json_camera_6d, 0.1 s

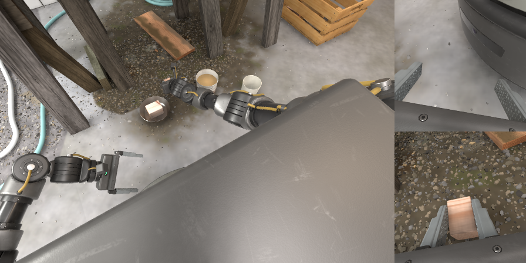R -144 -251 955, -38 -37 85, 88 -42 21, 35. L -217 148 678, 79 17 59, -12 99 -12, 110. Camera 803, 0 -44 -90
{"right": {"position": [-0.144, -0.251, 0.955], "rotation": [-0.281, -0.826, -0.488, 0.881, -0.424, 0.211], "gripper": 0.035}, "left": {"position": [-0.217, 0.148, 0.678], "rotation": [0.606, -0.029, -0.795, -0.115, 0.986, -0.124], "gripper": 0.110}}

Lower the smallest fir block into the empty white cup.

{"right": {"position": [-0.142, -0.254, 0.949], "rotation": [-0.279, -0.827, -0.487, 0.883, -0.421, 0.209], "gripper": 0.025}, "left": {"position": [-0.217, 0.148, 0.678], "rotation": [0.606, -0.029, -0.795, -0.116, 0.985, -0.124], "gripper": 0.110}}
